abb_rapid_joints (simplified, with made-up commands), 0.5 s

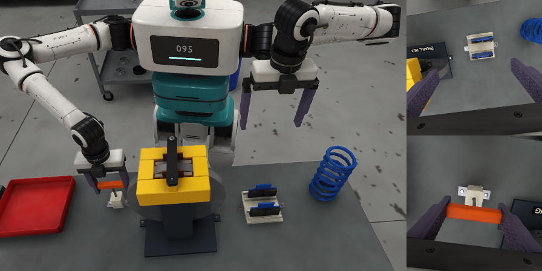R joints 102 42 -118 107 -87 68 -130, 439 -201 880, 0 0 -100, -19 98 0, 83. L joints 135 55 -104 110 122 -103 67, 368 254 1161, 0 0 -100, -20 98 0, 128. Torso joints 382. Base. Camera 883 148 1641, -68 -9 -73, -12 99 0
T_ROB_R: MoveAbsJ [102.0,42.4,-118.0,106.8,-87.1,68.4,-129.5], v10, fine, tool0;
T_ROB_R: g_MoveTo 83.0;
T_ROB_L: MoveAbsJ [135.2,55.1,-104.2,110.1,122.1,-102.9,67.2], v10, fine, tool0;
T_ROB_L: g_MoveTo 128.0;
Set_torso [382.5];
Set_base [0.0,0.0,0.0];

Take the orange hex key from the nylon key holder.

T_ROB_R: MoveAbsJ [113.8,43.8,-114.3,107.7,-75.9,78.2,-105.8], v300, fine, tool0;
T_ROB_R: g_MoveTo 73.0;
Set_base [-0.1,0.1,0.0];
